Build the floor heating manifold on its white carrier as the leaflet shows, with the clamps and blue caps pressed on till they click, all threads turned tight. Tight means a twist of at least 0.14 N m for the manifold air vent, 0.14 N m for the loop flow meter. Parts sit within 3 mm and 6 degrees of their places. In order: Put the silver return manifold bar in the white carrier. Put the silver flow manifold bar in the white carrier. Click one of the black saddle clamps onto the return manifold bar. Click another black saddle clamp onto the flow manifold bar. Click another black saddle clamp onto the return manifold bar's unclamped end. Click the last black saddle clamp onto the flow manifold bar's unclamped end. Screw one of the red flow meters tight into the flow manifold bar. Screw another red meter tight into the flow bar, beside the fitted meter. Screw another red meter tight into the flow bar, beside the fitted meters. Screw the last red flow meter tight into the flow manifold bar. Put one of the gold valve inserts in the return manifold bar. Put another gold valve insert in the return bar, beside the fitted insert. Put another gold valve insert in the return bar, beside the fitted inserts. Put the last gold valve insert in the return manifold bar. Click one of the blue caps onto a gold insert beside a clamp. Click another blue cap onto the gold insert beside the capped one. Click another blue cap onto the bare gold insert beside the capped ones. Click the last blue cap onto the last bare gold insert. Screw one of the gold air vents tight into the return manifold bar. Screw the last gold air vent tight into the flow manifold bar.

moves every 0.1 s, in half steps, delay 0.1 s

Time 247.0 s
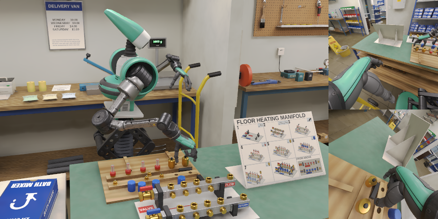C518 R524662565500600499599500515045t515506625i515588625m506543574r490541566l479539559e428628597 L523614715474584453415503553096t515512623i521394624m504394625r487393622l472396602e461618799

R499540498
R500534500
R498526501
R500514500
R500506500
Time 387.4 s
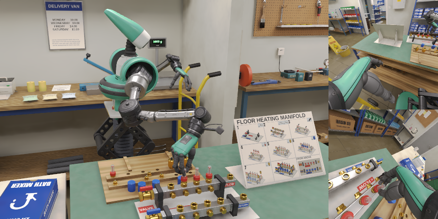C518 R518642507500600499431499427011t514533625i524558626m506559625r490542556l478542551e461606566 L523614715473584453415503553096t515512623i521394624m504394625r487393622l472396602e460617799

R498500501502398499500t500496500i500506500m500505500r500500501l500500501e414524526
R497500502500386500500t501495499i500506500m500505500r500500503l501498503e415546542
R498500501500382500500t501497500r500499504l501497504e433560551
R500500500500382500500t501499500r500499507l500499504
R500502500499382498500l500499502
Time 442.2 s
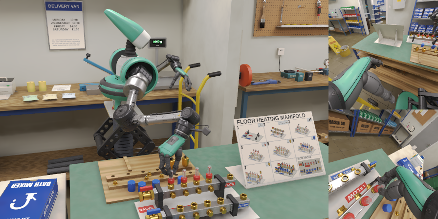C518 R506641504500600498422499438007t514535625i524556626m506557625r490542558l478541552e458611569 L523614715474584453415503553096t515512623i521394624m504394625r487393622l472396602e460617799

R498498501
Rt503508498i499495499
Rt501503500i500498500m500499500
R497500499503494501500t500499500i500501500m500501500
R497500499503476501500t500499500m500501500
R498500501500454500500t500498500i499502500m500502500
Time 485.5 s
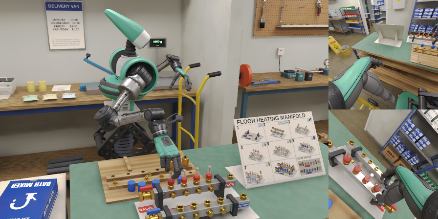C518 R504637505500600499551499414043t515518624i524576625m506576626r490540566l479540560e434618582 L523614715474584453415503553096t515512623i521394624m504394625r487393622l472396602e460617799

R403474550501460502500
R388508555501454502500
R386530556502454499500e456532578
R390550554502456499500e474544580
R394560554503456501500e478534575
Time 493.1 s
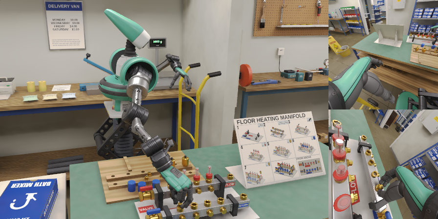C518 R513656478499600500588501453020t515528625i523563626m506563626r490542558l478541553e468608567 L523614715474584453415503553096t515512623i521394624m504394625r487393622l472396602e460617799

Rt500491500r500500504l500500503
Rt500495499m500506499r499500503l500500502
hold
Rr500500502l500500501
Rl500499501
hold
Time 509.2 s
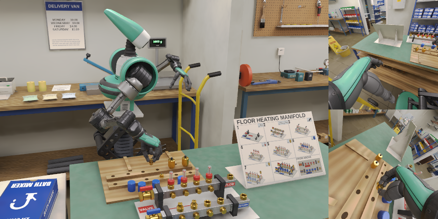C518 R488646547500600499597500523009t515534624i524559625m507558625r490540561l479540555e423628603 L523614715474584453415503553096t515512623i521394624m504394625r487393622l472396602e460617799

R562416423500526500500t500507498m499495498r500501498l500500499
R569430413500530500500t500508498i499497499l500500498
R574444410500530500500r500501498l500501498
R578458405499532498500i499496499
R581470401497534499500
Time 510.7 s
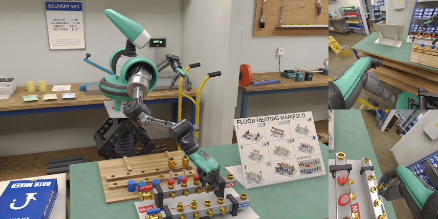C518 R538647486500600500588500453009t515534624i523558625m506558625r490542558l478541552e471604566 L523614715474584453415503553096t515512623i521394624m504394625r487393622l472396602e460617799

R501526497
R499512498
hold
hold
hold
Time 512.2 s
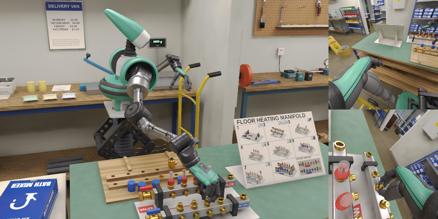C518 R538656486500600497588498453009t515534624i524558625m506558626r490542558l478541552e471608567 L523614715474584453415503553096t515512623i521394624m504394625r487393622l472396602e460617799

R500494500t500499500i500502500m500501500
R498482501t500498500i500502500m500502500
R498466501t500498500i500503500m500502500e488486493
R496450505t500495500i500505500m500506500r500500501l500500501
R493436512500502500500t500490500i500511500m500511500r500498503l500500503
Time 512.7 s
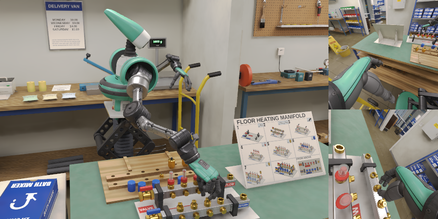C518 R538650486500600497588498453016t515531625i524562625m506562626r490542558l478541553e469606566 L523614715473584453415503553096t515512623i521394624m504394625r487393622l472396602e460617799

R481422529500504500500t500486500i500514500m500515500r500497504
R467416551501506502500r500498504l501498504
R449426575503510501500
R438446591503512501500r500500502l500500502
R431472601503512501500r500500502l500500502
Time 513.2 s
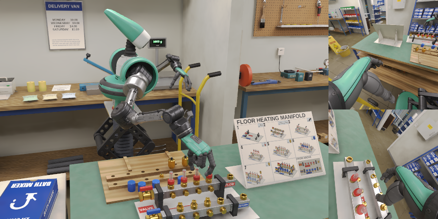C518 R528632501500600497585498447044t515517625i524576625m506577626r490539563l479539557e451611571 L523614715473584453415503553096t515512623i521394624m504394625r487393622l472396602e460617799

R431492606503512501500e409542558
R431512606504512499500e413540568
R431524606504512499500r500501501
R433538605503512501500l500500501
R435550601504512502500
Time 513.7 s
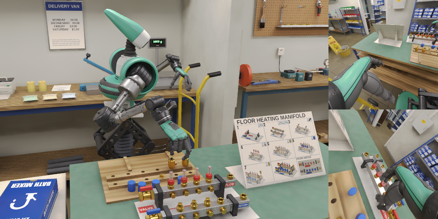C518 R510634528501600497578498438045t515517625i524576625m506577626r490540565l479539559e429622590 L523614715473584453415503553096t515512623i521394624m504394625r487393622l472396602e460617799

R442562594506510501500
R449572582504508499500
R461574564503506501500e459516594
R472570545503506501500e459490565
R485556524e463474532
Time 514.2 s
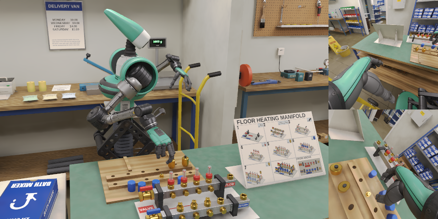C518 R498652547500600498573499432045t515517625i524576625m506577626r490540566l478539560e416627614 L523614715474584453415503553096t515512623i521394624m504394625r487393622l472396602e460617799

R492540510e471470510
R497522502e482474498
R498510501e487480494
R500502500
hold
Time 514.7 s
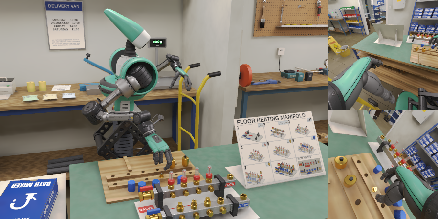C518 R497658549500600499573499432045t515517625i524576625m506577626r490540566l478539560e412622615 L523614715473584453415503553096t515512623i521394624m504394625r487393622l472396602e460617799

hold
hold
R502514499t500504500i500497500m500496500e494488494
R501530497t500506500i500495500m500494500e489478491
R499538498i500495500e486474490
R499540498t500505500i500495500m501494500e489478491
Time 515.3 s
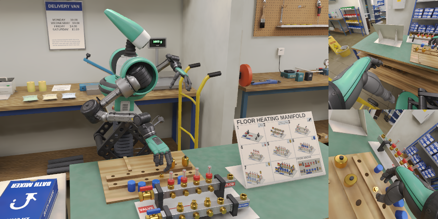C518 R497661548500600499573500432037t515521625i524573625m506572626r490540566l478539560e410618613 L523614715474584453415503553096t515512623i521394624m504394625r487393622l472396602e460617799

R500534500t500505500i500495500m501494500e493482490
R500526500t500505500i500495500m500494500e496488493
R500514500t500505499i500495500m500494499e498494497
Rt500506499i500495500m500494499
Rt500505500i500495500m500494500
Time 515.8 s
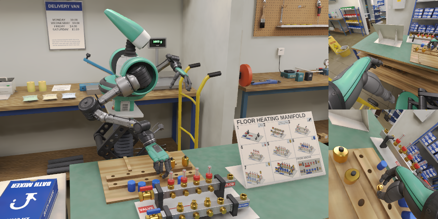C518 R497668548500600499573499432021t515528624i524565625m506563625r490540566l478539560e409615612 L523614715474584453415503553096t515512623i521394624m504394625r487393622l472396602e460617799

Ri500495500m500495500
R500500500t500503500i500495500m500495500
Rt500505500i500495500m500495500
Rt500501500i500495500m500499500
Ri500494500
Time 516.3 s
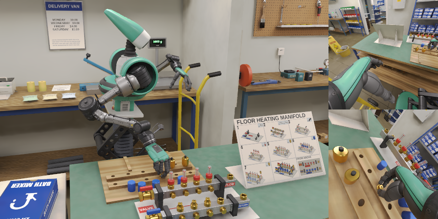C518 R497668548500600499573499432010t515532625i524558626m507557626r490540566l478539560e409615612 L523614715474584453415503553096t515512623i521394624m504394625r487393622l472396602e460617799

Rt500505498i499498499m500497498l500500499
Rt500509497m500495498r500500498l500500498
R500498500t501508498m500496499r500500497l501500497
R500482500t501506499
R500462500i499497499r500500497l501500498
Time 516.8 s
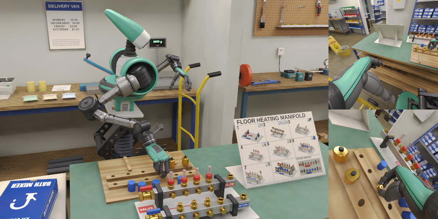C518 R497668548500600499573499432009t516533624i524558626m507557626r490540563l479539557e408615611 L523614715474584453415503553096t515512623i521394624m504394625r487393622l472396602e460617799

R503442498t500505499l500500498e503504498
R509426492e518526495
R522410478500502500500t500506498i500497499r499501498l500501498e542550477
R535402462500506500500t500507498e567556449
R548404446501508502500t500508498m499496498e574532417
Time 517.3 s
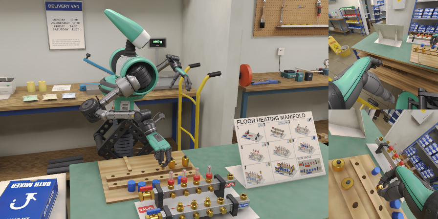C518 R500650545500600499572499431009t516533625i524558625m507556626r490540560l479540555e416623606 L523614715474584453415503553096t515512623i521394624m504394625r487393622l472396602e460618799

R559412434501508502500i499497499r500501498l500500499
R569426423500508500500t500507498
R574440417498510501500t499506498m500497498r500501499
R579454414498512501500
R583464411497512499500t500507498
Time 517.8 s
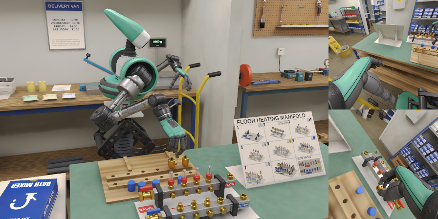C518 R517630526499600500567500425009t515533624i524558625m506556625r490541558l478540553e436617580 L523614715474584453415503553096t515512623i521394624m504394625r487393622l472396602e460617799

R583480409497512499500t500508498m500496499r500501499l500501499
R585494407497512499500
R583514409497512499500e585456455
R580532411497512499500
R571556419497512499500
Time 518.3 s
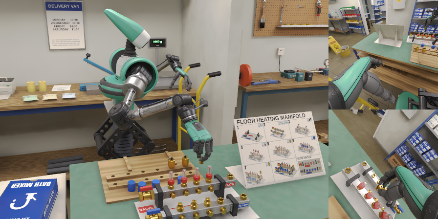C518 R539629503499600501559501419009t515533624i524558625m507556626r490542558l478541552e460606567 L523614715474584453415503553096t515512623i521394624m504394625r487393622l472396602e460617799

R559572434496510498500
R538580453
R522576471496504498500
R510560486497502499500
R501542494
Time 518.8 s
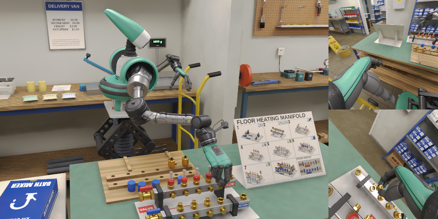C518 R550646490500600500553500415009t515533624i524558625m507557626r490542558l478541552e473603565 L523614715474584453415503553096t515512623i521394624m504394625r487393622l472396602e460617799

R499524498
R498512501
R500504500
hold
hold
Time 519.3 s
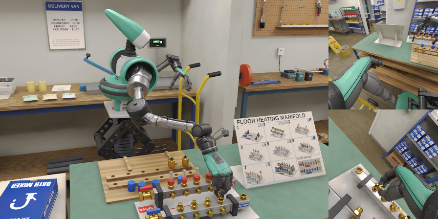C518 R550651490500600499553500415009t515533624i524558625m507557626r490542558l478541552e473604566 L523614715474584453415503553096t515512623i521394624m504394625r487393622l472396602e460617799

hold
R500504500496500501500
R501510502492500503500e492496498
R501516502492500503500
R503520501494500502500
R500522500
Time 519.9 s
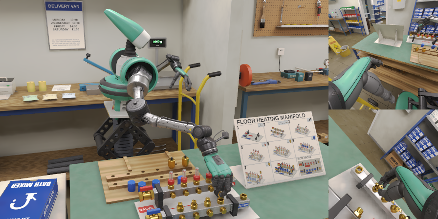C518 R551653490498600495553496416009t515533624i524558625m507557626r490542558l478541552e472604566 L523614715474584453415503553096t515512623i521394624m504394625r487393622l472396602e460617799

R499518498
R499510498
hold
Rt500506498m499496498
hold
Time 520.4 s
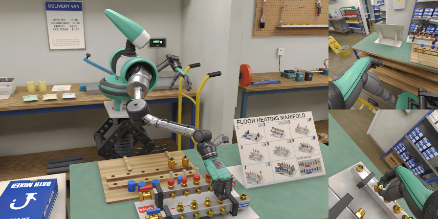C518 R551656489498600494553496416009t515533624i524557625m506556625r490542558l478541552e472605566 L523614715474584453415503553096t515512623i521394624m504394625r487393622l472396602e460617799

Rt500505499i500498499m500497498
Rt500502500i500499500m501499500
R498500501t500499500i500501500m501501500
Ri500502500m500502500
R500500500t500498500i500502500m500502500
Rt500498500i500503500m500503500
Rt500495500i500506500m500507500r500499501l500499501
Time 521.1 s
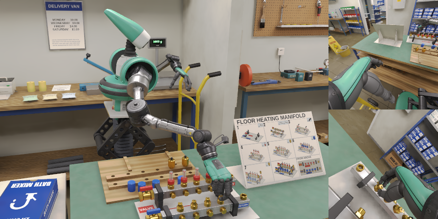C518 R551656489498600494553496415014t515531624i524560625m507559626r490542558l478541552e472605566 L523614715474584453415503553096t515512623i521394624m504394625r487393622l472396602e460617799

Rt500490500i500511500m500513500r500500503l501498503
Rt500486500i500515500m500516500r500500504l500499503
Rt500483500i500517500m500517500r500499504
Rt500487500i500514500m500514500r500500503l500500502
Rr500500502
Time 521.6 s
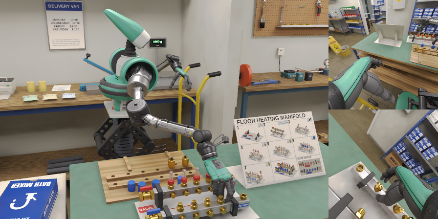C518 R551656489498600494553496416054t515512625i524581626m507581626r490541562l478540556e472605566 L523614715474584453415503553096t515512623i521394624m504394625r487393622l472396602e460617799

Rr500500502
Rl500500502
Rr500500502
R500498500r500499501
R500494500r500499501l501500501
R498480501r500499501
R497464502
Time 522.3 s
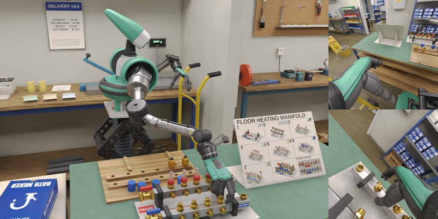C518 R551655489498600494553496416061t515509625i524584626m507584626r490540565l478540559e472605566 L523614715474584453415503553096t515512623i521394624m504394625r487393622l472396602e460617799

R491446504500502500500l500499501
R482432509500504500500
R458422520500508500500
R432418531502512499500
R407430540502516499500e419518515
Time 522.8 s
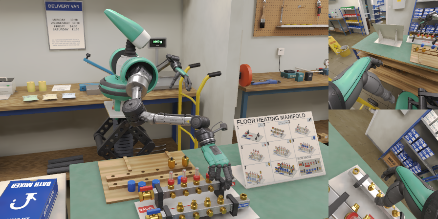C518 R545639492499600494550495413061t515509625i524584626m507585626r490540566l478539560e463606566 L523614715473584453415502553096t515512623i521394624m504394625r487393622l472396602e460617799

R392448548503518501500e414526526
R384468553504520499500e424550541
R381484555504522499500
R381498555504522499500
R381506555504522499500
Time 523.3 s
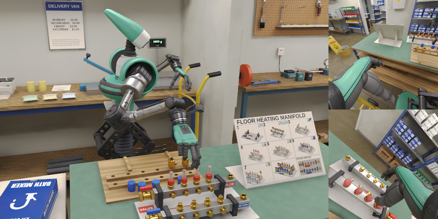C518 R516629505499600495534495406061t515509625i524584626m507585626r490540566l478539560e441616577 L523614715473584453415502553096t515512623i521394624m504394625r487393622l472396602e460617799

R381518555504522499500
R381526555506520501500
R384536553506520501500
R388544553504520499500e436524595
R393558549504520499500
